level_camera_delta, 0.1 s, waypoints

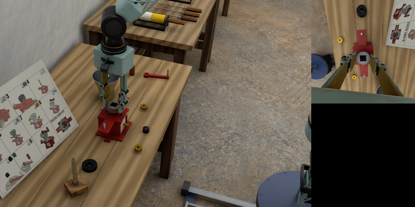R -101 946 1211, 0 100 0, -88 0 47, 52. Camera 1078, 4 61 79, 100 -6 0

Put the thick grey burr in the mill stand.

R500508500500500500491
